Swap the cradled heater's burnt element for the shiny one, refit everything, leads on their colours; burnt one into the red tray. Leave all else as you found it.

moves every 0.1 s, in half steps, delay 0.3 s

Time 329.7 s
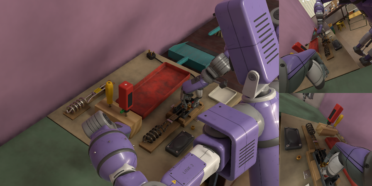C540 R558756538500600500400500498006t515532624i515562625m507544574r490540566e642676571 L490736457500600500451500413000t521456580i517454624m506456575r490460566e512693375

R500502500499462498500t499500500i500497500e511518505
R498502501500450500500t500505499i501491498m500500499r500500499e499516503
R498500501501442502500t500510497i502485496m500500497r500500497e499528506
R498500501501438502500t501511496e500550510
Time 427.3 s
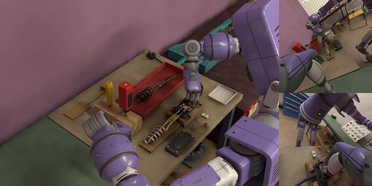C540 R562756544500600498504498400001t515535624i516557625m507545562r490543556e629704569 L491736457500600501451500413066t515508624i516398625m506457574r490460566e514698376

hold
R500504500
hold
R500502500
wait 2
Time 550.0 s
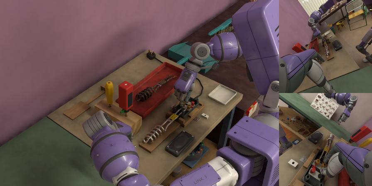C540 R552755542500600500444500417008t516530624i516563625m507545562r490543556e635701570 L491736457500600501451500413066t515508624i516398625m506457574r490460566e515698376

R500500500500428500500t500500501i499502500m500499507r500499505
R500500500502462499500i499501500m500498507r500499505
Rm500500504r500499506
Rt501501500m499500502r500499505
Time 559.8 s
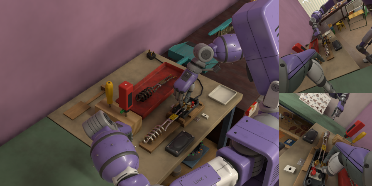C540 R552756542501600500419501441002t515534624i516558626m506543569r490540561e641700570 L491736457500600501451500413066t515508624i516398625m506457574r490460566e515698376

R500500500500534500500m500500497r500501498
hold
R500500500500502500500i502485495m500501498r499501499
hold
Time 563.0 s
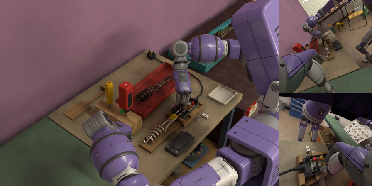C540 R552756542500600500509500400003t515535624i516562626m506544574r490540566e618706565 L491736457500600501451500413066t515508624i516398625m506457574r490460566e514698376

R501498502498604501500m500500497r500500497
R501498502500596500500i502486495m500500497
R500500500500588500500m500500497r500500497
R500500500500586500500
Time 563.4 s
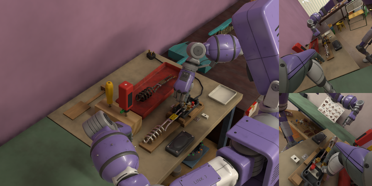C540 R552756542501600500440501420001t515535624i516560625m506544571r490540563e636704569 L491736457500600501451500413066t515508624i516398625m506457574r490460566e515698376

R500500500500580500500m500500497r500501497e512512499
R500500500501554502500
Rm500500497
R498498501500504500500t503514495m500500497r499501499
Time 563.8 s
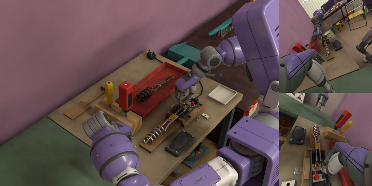C540 R552756542501600500403501475002t515535624i516560625m506544567r490540559e646701570 L491736457500600501451500413066t515508624i516398625m506457574r490460566e514698376

hold
R498500501500498500500t502512496i502489496m500501499
R500500500500486500500t500505499i500496499m500500501r501500500
R500500500500470500500t499500500i500501500
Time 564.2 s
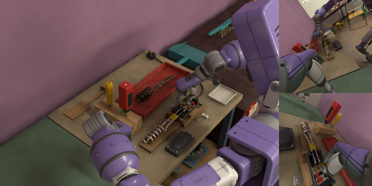C540 R552756542500600500400500498002t515535624i516559625m506544564r490542557e646703570 L491736457500600501451500413066t515508624i516398625m506457574r490460566e514698376

R500500500500446500500t499499500i500501500
R500500500500426500500t499498500i500502500
R498500501498414501500i500502500r500499500
R498500501498408501500t500498500
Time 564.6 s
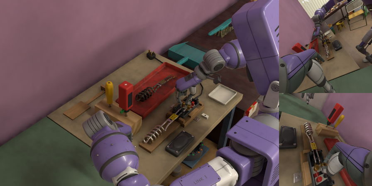C540 R552756542500600500401500487003t516534624i516560625m506544564r490542557e646703570 L491736457500600501451500413066t515508624i516398625m506457574r490460566e514698376

R500500500500410500500
R501500497500410500500
R499500498498408501500m500500501r500500501e422506489
R500500500501410502500m500500502r500500502
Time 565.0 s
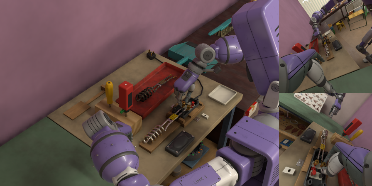C540 R552756543500600500426500433006t515532624i516563625m506544564r491541557e640705570 L491736457500600501451500413066t515508624i516398625m506457574r490460566e514698376

R500500500501408502500t500499500m500499505r500499505
R500502500500412500500t500499500i500501500m500499505r500499505
R500500500502440499500t500498500m500500505r500499505e446492481
R500500500503474501500m500500504r499500504
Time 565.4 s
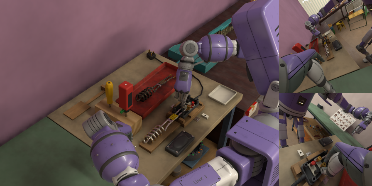C540 R552756542500600500484500401008t515531624i516563625m506544565r491541558e625707567 L491736457500600500451500413066t515508624i516398625m506457574r490460566e514698376

Rm500500502
Rm500500502
Rt500501500i500499500m500501503r500500502
R498500501500502500500t500504500i500496500r500500501
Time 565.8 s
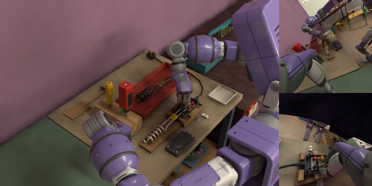C540 R552756542500600499528499404009t515529624i516565625m506543571r490540564e613707563 L491736457500600501451500413066t515508624i516398625m506457574r490460566e514698376

R498500501500504500500
R500500500500508500500t500504500i500495500
R500500500500512500500t500503500i499500500
R500500500500522500500t500503500i500501500
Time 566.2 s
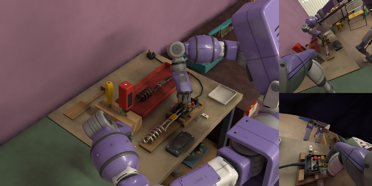C540 R552756542500600500527500404008t515530624i516564625m507544574r490540566e613707563 L491736457500600501451500413066t515508624i516398625m506457574r490460566e514698376

R500502500500536500500t500504500
R501502502502562499500t500503499i501494499m500499499
R501500502502588499500t501508497i502487497m500500497r500500497e581496522
R501500502500602500500t502513495i503482494
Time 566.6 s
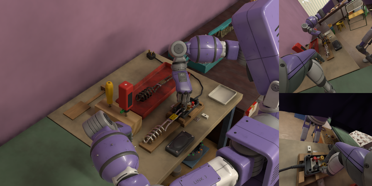C540 R552756542500600500517500401004t515534624i515562626m507544575r490540566e616707564 L491736457500600501451500413066t515508624i516398625m506457574r490460566e515698376

R501500502498610501500t502514495m500500497r500500497
R501500502498604501500t502514495i502483494m500500497r500500497e583484508
R501500502498596501500m500500497
R500500500500590500500m500500497r500500497
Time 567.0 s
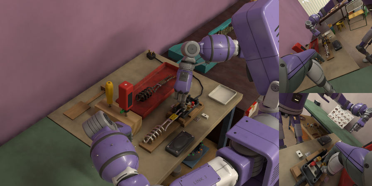C540 R552756542501600501459501409002t515535624i516560626m507544572r490540564e631707569 L491736457500600501451500413066t515508624i516398625m506457574r490460566e514698376

R500500500500586500500m500500497r500501497
R500500500500582500500e514508500
R500500500500556500500t502515495i503485495m500500497r500501497
Re499516498
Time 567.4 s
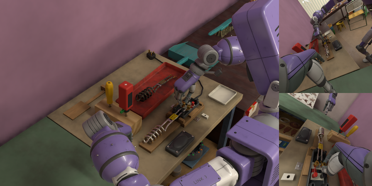C540 R552756542501600500409501459002t515535624i516560625m507544569r490540561e645703570 L491736457500600501451500413066t515508624i516398625m506457574r490460566e515698376

Rm500500497r500501498
R498500501500500500500
Rt502513496i501487495m500500498r500501499
R500500500500488500500t501506498i500495498m500500501
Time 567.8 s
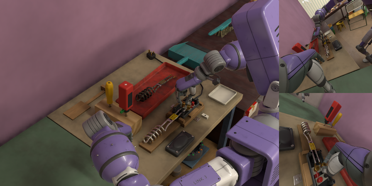C540 R552756542501600500400501498002t515535624i516559626m507544566r490541557e646705570 L491736457500600501451500413066t515508624i516398625m506457574r490460566e514698376

R500500500500470500500t499500500i500501500r500499501
R500500500500448500500t500499500i501501500r500499501
R500500500498428501500t500498500i501502500
R498500501498416501500t500498500i500502500
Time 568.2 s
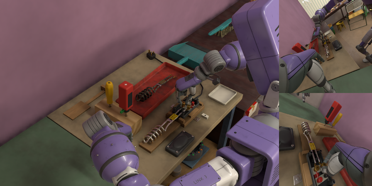C540 R552756542501600500400501495002t515534624i516559625m507544564r490543556e646706570 L491736457500600501451500413066t515508624i516398625m506457574r490460566e515698376

R498500501501412502500t500497500i500503500
R499500498501408502500t500498500
R502500499500406500500e428508494
R500500500500410500500
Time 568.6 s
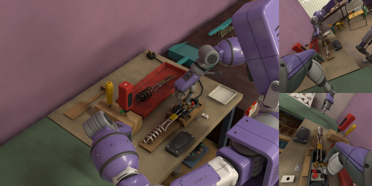C540 R552756543501600500414501448006t515532624i517562626m507544565r490542557e643706570 L491736457500600501451500413066t515508624i516398625m506457574r490460566e515698376

R500500500500410500500m500500501r500500501
R499500498500410500500t500499500i499500500m500499504r500499504e418496479
R499500498500412500500m500500506r500499505
R500500500500438500500m500500506r500499506
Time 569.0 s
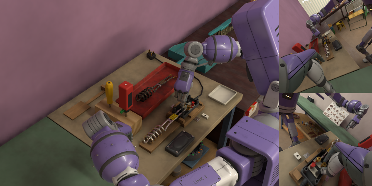C540 R552756542500600500466500406009t515531624i517565626m507544565r490542557e629709568 L491736457500600500451500413066t515508624i516398625m506457574r490460566e514698376

R500502500502474499500m499500505r500500505
R501500502503494501500i499500500m499500502
Rm500500501
Ri500498500m500500501r500500502
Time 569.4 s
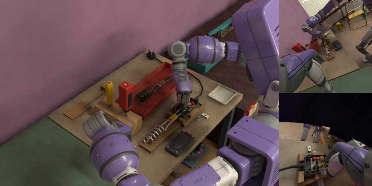C540 R552756542500600499525499403009t515530624i516565626m507544571r490540562e614709563 L491736457500600500451500413066t515508624i516398625m506457574r490460566e515698376

Rt500504501i500493500
R500502500500504500500
R500502500500508500500t500504500i501493499
R501502502500512500500t500506499i500498499
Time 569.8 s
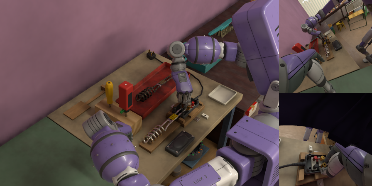C540 R552756542500600500527500404009t515530624i515565626m506544573r490541565e613708563 L491736457500600501451500413066t515508624i516398625m506457574r490460566e515698376

R501502502500522500500t500507499
R499502503500532500500t501504499i501493498r500500499e530498511
R500502500500558500500t501509497i502486496m500500498r500500497
R500500500500588500500t502514495i503480493m500500497
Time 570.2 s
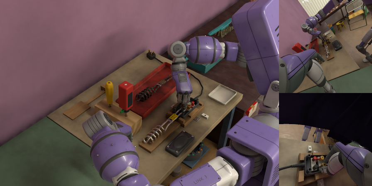C540 R552756542500600500522500402003t515533625i516561626m506544574r490540566e615709564 L491736457500600501451500413066t515508624i516398625m506457574r490460566e515698376

R501500502500606500500i503481493m500500497r500500497e597496521
R499500503500610500500m500500497r500500497
R499500503500604500500t503515495i503482494m500500497
R501500502498600501500m500500497r500500497
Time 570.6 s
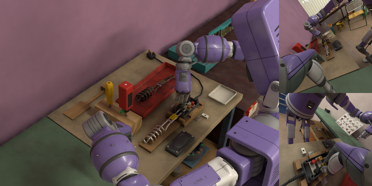C540 R552756542500600501480501402002t514535624i516559626m506544572r490541564e625709567 L491736457500600501451500413066t515508624i516398625m506457574r490460566e514698376

R501500502498592501500m500500497r500501497e550480502
R501500502500590500500
R501502502500584500500m500500497r500501497e513514498
R500500500501556502500
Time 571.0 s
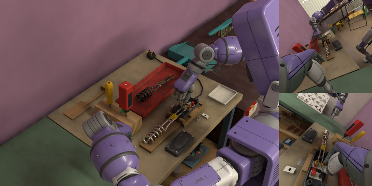C540 R552756542501600501417501444002t515535624i516559626m506544569r490541561e642706570 L491736457500600501451500413066t515508624i516398625m506457574r490460566e515698376

R501500502501522502500
R500500500500504500500m500500497r500501498
hold
R500500500500498500500t501513496i502486495r500501499
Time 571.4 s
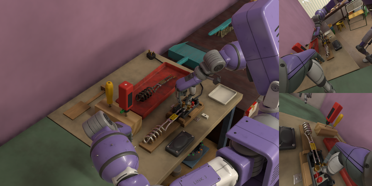C540 R552756542500600500400500497002t515535624i516559626m506544566r490542557e646707570 L491736457500600501451500413066t515508624i516398625m506457574r490460566e514698376

R501502502500486500500t501505499i501495499m500500501r500500501
R501502502500470500500t500499500i500501500m500500502r500499501
R500500500500444500500t500499500i500501500
R500502500500422500500t500498500i500502500
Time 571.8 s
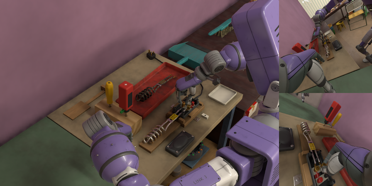C540 R552756542500600500400500498002t515534624i516559626m506544563r490543556e646707570 L491736457500600501451500413066t515508624i516398625m506457574r490460566e514698376

R498502501500410500500t500498500i500502500
R500500500500410500500t499495499i499505499m500500501r500500501
R499498498498408501500t499497500m500499505r500499505
R500500500498408501500i500503499r500498506
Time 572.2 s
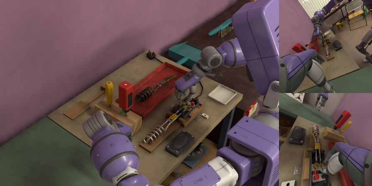C540 R552756542500600500408500460005t516533625i515562626m507544565r490542557e645707570 L491736457500600501451500413066t515508624i516398625m506457574r490460566e514698376

R498502501500410500500t499497501i500500499m500500504r500498506
R498500501501408502500t499496500i500499500m500501503r500500505
R500500500501410502500t500498500m500500502e416492480
R498500501501414502500t498498500m500500502
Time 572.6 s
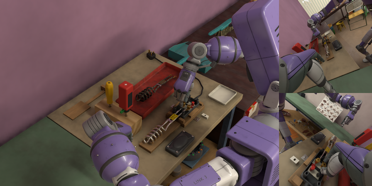C540 R552756542500600500453500412008t516532624i515566625m507543569r490541561e633710568 L491736457500600501451500413066t515508624i516398625m506457574r490460566e514698376

R498500501502444499500t498499500i500499500m500500502
R500502500502478499500m499500502
hold
Rt500501500m500500501
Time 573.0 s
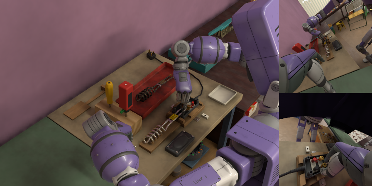C540 R552756542500600499518499402011t516529624i515565625m507544572r490541565e616710564 L491736457500600501451500413066t515508624i516398625m506457574r490460566e514698376

Rt501502500i500498500m500500501
Rt501505500i501495500
R498500501502502499500
R500500500500508500500t501500500i500495500
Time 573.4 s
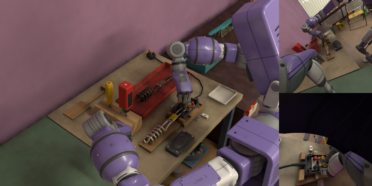C540 R552756542500600499527499404011t514528624i515565625m506543573r490541566e613710563 L491736457500600501451500413066t515508624i516398625m506457574r490460566e514698376

R500500500500514500500t501504499i500496499
R500500500500524500500t501509497i501491497m500500498r500500498
R500500500500536500500t502516496i502486495m500500497r500500497
R500500500500564500500t503517495i503485494m500500497e560498520
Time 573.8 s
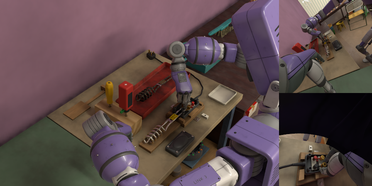C540 R552756542500600500525500403008t515530625i516562626m506543574r490541566e614710563 L491736457500600501451500413066t515508624i516398625m506457574r490460566e514698376

R501500502500592500500t505518495i503485495m500500497r500500497
R504498502500608500500i503485495m500500497r500500497
R506498501499610498500t507516496m500500497
R509500499499602498500i501486495m500500497r500501497e583486508
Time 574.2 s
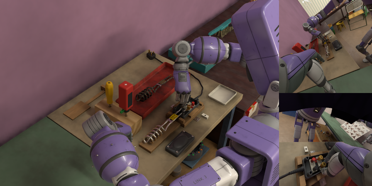C540 R551756542500600500496500400005t511531624i516560625m506544572r490541563e621710566 L491736457500600501451500413066t515508624i516398625m506457574r490460566e514698376

R509502496499596498500t510512497i501487495m500500497r500501497e567478505
R508502494497594499500i501487496m500500497
R508502497498592501500i502488496m500500497r500501498e533502499
R506502498500578500500m500500497r500501498e515524497
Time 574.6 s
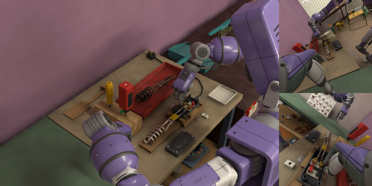C540 R551756543500600501426501433000t505540621i517556624m506544568r490541560e640709569 L491736457500600501451500413066t515508624i516398625m506457574r490460566e514698376

R505502497500546500500m500501498
R504502495500516500500m500501498r500501499
Rt508506498i502488495
hold
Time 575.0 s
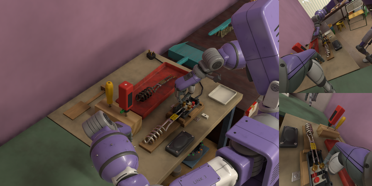C540 R551755543500600500400500491000t508544621i517554624m506544565r490542557e646709569 L491736457500600501451500413066t515508624i516398625m506457574r490460566e514698376

R502500499500500500500
hold
hold
hold
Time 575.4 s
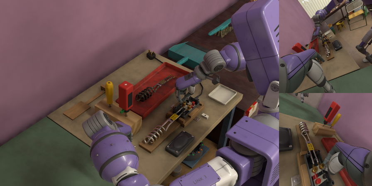C540 R551755543499600500400499498000t508545620i517553624m506545563r490543556e646710569 L491736457500600501451500413066t515508624i516398625m506457574r490460566e514698376

R502502496t507504499
Rt506499501i500495498m500500502r500499502
Rt506490503i499505500m500499505r500497506
Rt505484504i498511501m500497508r500498506
Rt506483504i499512502m500499509r500499506
Rt506486503i499509502r500499506
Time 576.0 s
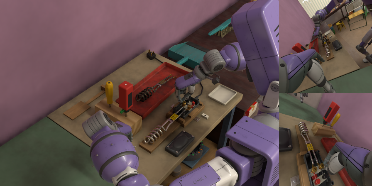C540 R551755543499600500400499499000t510546620i517552624m506545563r490543556e646710569 L491736457500600501451500413066t515508624i516398625m506457574r490460566e514698376

Rt504492501
Rt500499500m500500502
Rt499502500m500500501
R502500499
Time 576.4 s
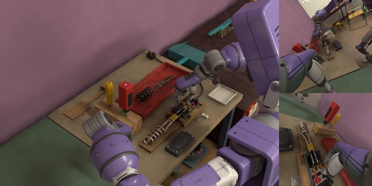C540 R551755543499600500400499499010t515529624i516564625m506543573r490541564e646710569 L491736457500600501451500413066t515508624i516398625m506457574r490460566e514698376

R505500497501500497500
R503498498t500501500
R501496497500492500500
R499496498500460500500
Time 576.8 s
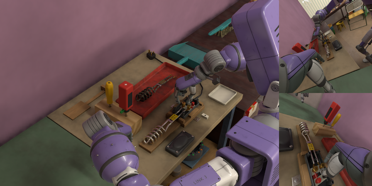C540 R551755543499600500400499498011t515528625i515565626m506543574r490540566e646710569 L491736457500600501451500413066t515508624i516398625m506457574r490460566e514698376

R500498500500426500500
R501500502498408501500
R501500502498404501500
R500500500500402500500
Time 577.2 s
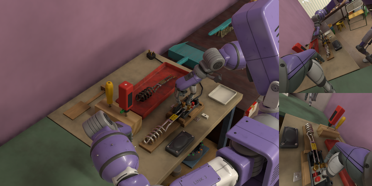C540 R552755542501600501402501479011t515528625i515565626m506543574r490540566e646709569 L491736457500600501451500413066t515508624i516398625m506457574r490460566e514698376

R498500501500400500500
R498500501500402500500t498499500e417502489
R500500500500400500500
R500502500501400502500
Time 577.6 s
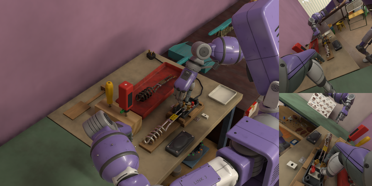C540 R552754542500600500440500420009t516530624i515565626m506543574r490540566e638711569 L491736457500600501451500413066t515508624i516398625m506457574r490460566e514698376

R500502500501408502500e414490477
R500502500500438500500
R500506500502476499500
hold
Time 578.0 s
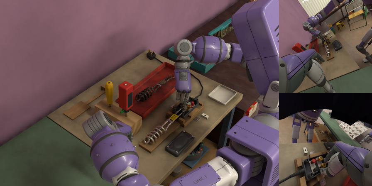C540 R552755542500600499509499400010t515529624i515565626m506543574r490540566e620712565 L491736457500600500451500413066t515508624i516398625m506457574r490460566e514698376

hold
hold
R499502498t500502500i500497500
R499502498500504500500t500505500i500494500
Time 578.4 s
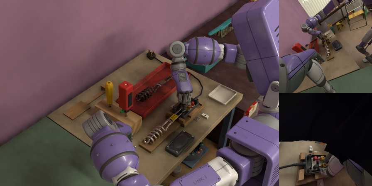C540 R552755542500600500528500404010t515529624i515565626m506543574r490540566e613711563 L491736457500600501451500413066t515508624i516398625m506457574r490460566e514698376

R499502498500508500500
R500502500500514500500t500505500i500494500
R500502500500524500500t500505500i500499500
R500502500500540500500t501504499i501493498r500500499
